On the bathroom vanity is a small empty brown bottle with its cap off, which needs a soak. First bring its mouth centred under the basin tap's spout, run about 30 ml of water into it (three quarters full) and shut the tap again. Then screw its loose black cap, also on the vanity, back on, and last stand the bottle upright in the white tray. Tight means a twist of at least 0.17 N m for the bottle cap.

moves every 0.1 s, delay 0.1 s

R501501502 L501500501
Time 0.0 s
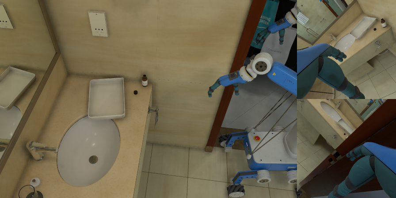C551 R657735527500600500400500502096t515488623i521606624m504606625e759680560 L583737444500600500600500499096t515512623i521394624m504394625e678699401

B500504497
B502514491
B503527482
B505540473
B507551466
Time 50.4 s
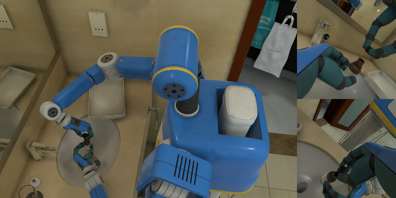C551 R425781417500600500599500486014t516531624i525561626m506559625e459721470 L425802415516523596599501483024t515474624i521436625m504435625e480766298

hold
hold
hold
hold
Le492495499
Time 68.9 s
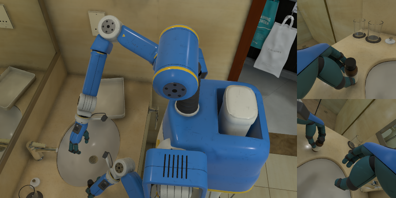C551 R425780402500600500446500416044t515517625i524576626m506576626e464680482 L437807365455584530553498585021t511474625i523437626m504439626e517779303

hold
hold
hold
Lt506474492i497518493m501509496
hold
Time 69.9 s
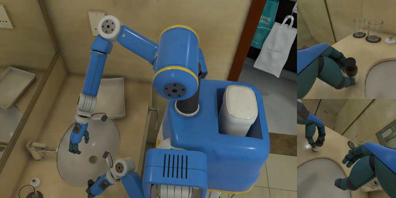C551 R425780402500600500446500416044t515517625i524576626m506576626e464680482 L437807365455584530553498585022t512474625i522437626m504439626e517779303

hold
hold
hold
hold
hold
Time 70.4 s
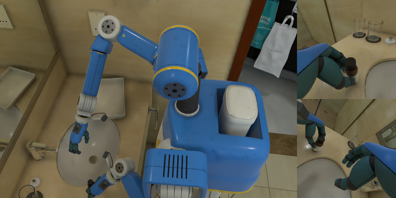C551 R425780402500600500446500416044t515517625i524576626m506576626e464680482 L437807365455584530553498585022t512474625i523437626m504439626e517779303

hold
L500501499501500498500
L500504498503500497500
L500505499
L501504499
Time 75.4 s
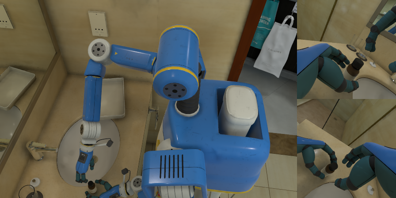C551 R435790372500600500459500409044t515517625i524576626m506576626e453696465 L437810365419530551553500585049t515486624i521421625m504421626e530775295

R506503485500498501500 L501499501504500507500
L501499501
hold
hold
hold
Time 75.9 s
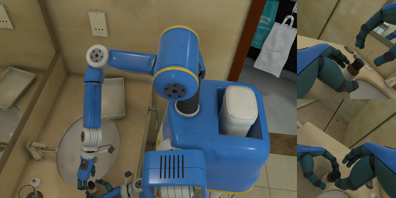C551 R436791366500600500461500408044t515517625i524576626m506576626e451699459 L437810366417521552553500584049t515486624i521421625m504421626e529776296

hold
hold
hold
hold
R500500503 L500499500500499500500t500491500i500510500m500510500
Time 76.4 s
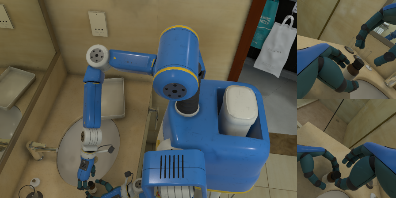C551 R436791366500600500461500408044t515517625i524576626m506576626e452699459 L437810366417521552553500585049t515486624i521421625m504421626e529776296

R499503505499501499500 L500499500500499501500t500488500i500512500m500513500
R500506504 Lt500489500i500512500m500513500
R501507502500500500500 Lt500490500i500512500m500512500
R501508500 Lt500501500i500501500m500501500
R501509500 Lt501490498i499505498m500503498
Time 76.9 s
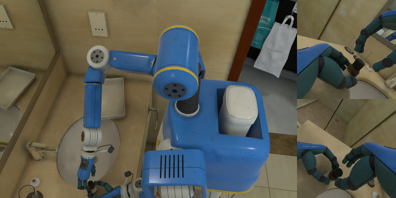C551 R436794368500600500461500408044t515517625i524576626m506576626e452701460 L437810366417521551553500585028t515477625i522434626m504434627e529776296

R501509500 Lt502479493i499511495m501505496
R501507500 Lt503471490i499516494m501508496
R501506500e499502496 Lt502472491i499519494m501511496
R501504500e499501496
R501502500e500502499
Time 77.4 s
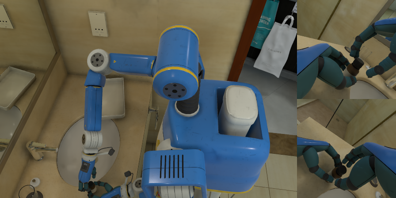C551 R436799368500600500461500408044t515517625i524576626m506576626e452705459 L437810366417521552553500585025t516474624i521435625m504434625e529776297

Lt503472491i500519494m500511497
R501499501 L501499501
hold
Lt503471490i498519493m500512496
hold
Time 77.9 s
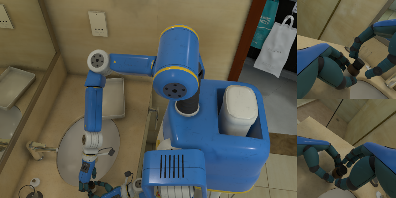C551 R436800368500600500461500408044t515517625i524576626m506576626e452705459 L437810366417521552553500585024t516475624i522436626m504436626e529776297

hold
Lt502470490i499520493
hold
hold
hold
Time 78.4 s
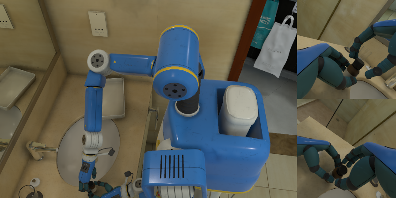C551 R436800368500600500461500408044t515517625i524576626m506576626e452705459 L437810366417521551553500585024t515475624i520436626m503436626e529776297

hold
hold
hold
hold
hold
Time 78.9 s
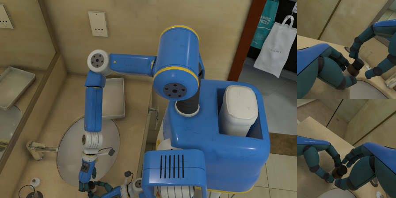C551 R436799368500600500461500408044t515517625i524576626m506576626e452705459 L437810366417521552553500585024t515475624i520436626m503436626e529776297

hold
hold
hold
hold
hold
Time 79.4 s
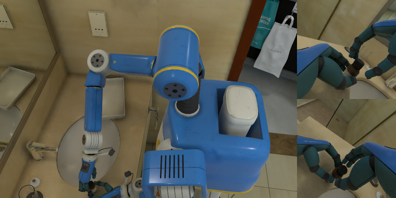C551 R436799368500600500461500408044t515517625i524576626m506576626e452705459 L437810366417521552553500585024t515475624i520436626m503436626e529776297

hold
hold
hold
hold
hold
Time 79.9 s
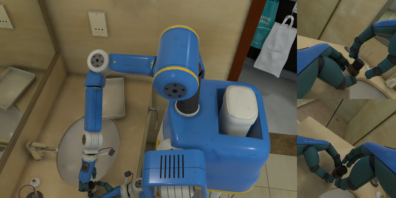C551 R436799368500600500461500408044t515517625i524576626m506576626e452705459 L437810366417521552553500585024t515475624i520436626m503436626e529776297

hold
hold
hold
hold
hold
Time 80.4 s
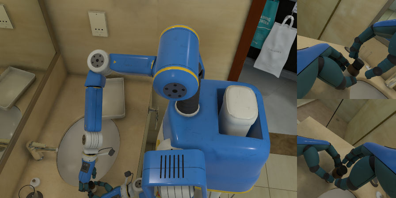C551 R436799368500600500461500408044t515517625i524576626m506576626e452705459 L437810366417521552553500585024t515475624i520436626m503436626e529776297

hold
hold
hold
hold
hold
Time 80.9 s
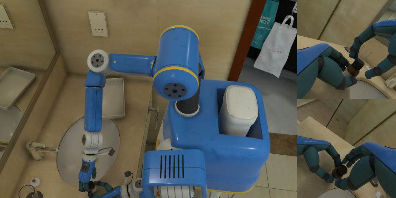C551 R436799368500600500461500408044t515517625i524576626m506576626e452705459 L437810366417521552553500585024t515475624i520436626m503436626e529776297

hold
hold
hold
Rt500506500i500495500m500495500
Rt500513500i500487500m500487500
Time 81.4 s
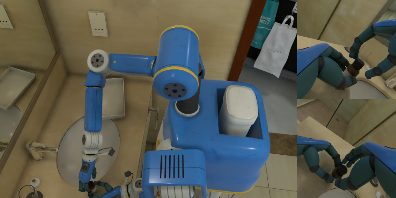C551 R436799368500600500461500408044t515517625i524576626m506576626e452705459 L437810366417521552553500585024t515475624i520436626m503436626e529776297

Rt500513500
Rt500512500i500487500m500487500
Rt500504500i500496500m500494500
Rt500499499m500498499
Rt501510496i498494497m500496497
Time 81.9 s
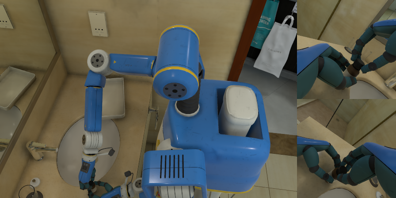C551 R436799367500600500461500408018t515530625i525563626m506561626e452705459 L437810366417521552553500585024t515475624i520436626m503436626e529776297

Rt502520493i498489496m500492496
Rt503529489i497484494m499487494
hold
Ri497484494
Ri497483494
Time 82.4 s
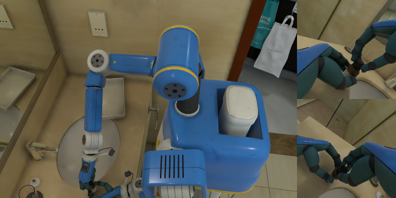C551 R436800368500600500461500408014t515532624i524563626m506560625e452705459 L437810366417521552553500585024t515475624i520436626m503436626e529776297

hold
hold
hold
hold
hold
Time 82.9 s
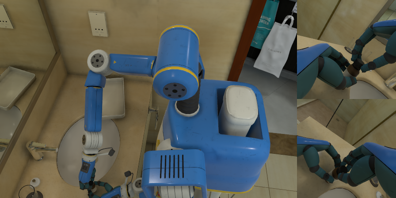C551 R436800368500600500461500408014t515532624i524563626m506560625e452705459 L437810366417521552553500585024t515475624i520436626m503436626e529776297

hold
hold
hold
hold
hold
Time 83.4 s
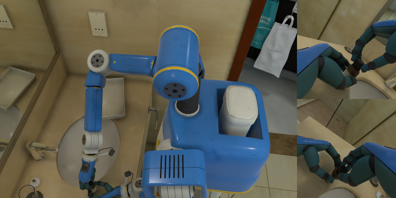C551 R436800368500600500461500408014t515532624i524563626m506560625e452705459 L437810366417521552553500585024t515475624i520436626m503436626e529776297

hold
hold
hold
hold
hold
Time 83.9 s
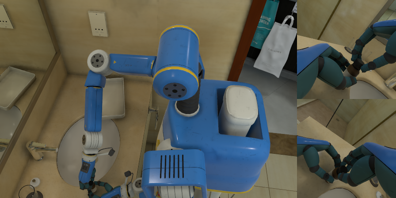C551 R436800368500600500461500408014t515532624i524563626m506560625e452705459 L437810366417521552553500585024t515475624i520436626m503436626e529776297

hold
Rt502525490i497484494
hold
hold
hold
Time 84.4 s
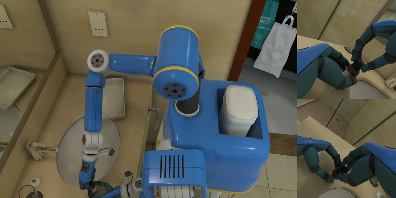C551 R436800368500600500461500408014t515532624i524563626m506560625e452705459 L437810366417521552553500585024t515475624i520436626m503436626e529776297

hold
hold
hold
hold
hold
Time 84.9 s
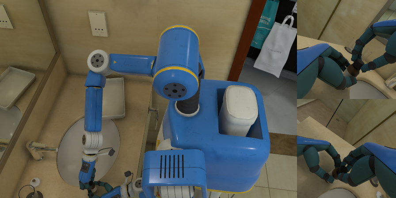C551 R436800368500600500461500408014t515532624i524563626m506560625e452705459 L437810366417521552553500585024t515475624i520436626m503436626e529776297

hold
hold
hold
hold
hold
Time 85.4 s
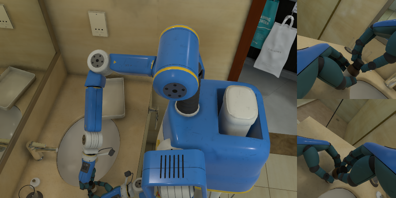C551 R436800368500600500461500408014t515532624i524563626m506560625e452705459 L437810366417521552553500585024t515475624i520436626m503436626e529776297

hold
hold
hold
hold
hold
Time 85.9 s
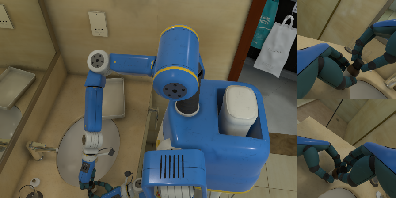C551 R436800368500600500461500408014t515532624i524563626m506560625e452705459 L437810366417521552553500585024t515475624i520436626m503436626e529776297

hold
hold
hold
hold
hold
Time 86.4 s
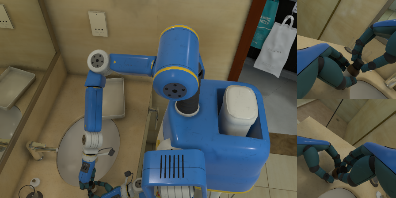C551 R436800368500600500461500408014t515532624i524563626m506560625e452705459 L437810366417521552553500585024t515475624i520436626m503436626e529776297

hold
hold
hold
hold
hold
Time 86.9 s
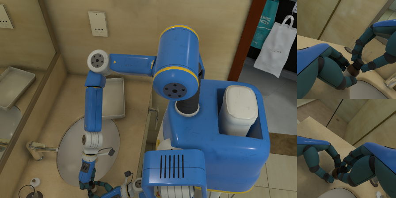C551 R436800368500600500461500408014t515532624i524563626m506560625e452705459 L437810366417521552553500585024t515475624i520436626m503436626e529776297

hold
hold
hold
hold
hold
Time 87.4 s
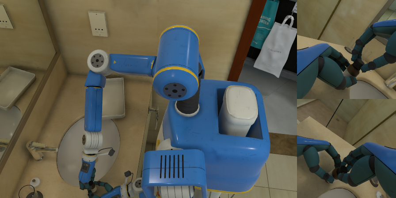C551 R436800368500600500461500408014t515532624i524563626m506560625e452705459 L437810366417521552553500585024t515475624i520436626m503436626e529776297

hold
hold
hold
hold
Rt501526490i497483494
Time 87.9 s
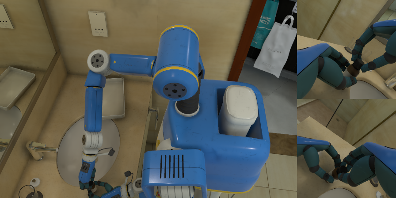C551 R436800368500600500461500408014t515532624i524563626m506560625e452705459 L437810366417521552553500585024t515475624i520436626m503436626e529776297

hold
hold
hold
Rt502519493i498486495m500492496
Rt503516495i498487496m501493498
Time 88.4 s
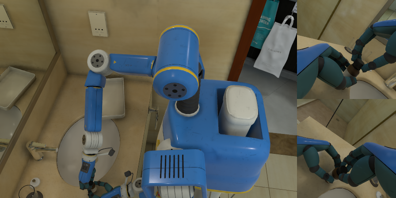C551 R436800368500600500461500408014t513533624i523563626m505560625e452705459 L437810366417521552553500585024t515475624i520436626m503436626e529776297

hold
hold
Rt503519494i498487496m499490496
hold
hold
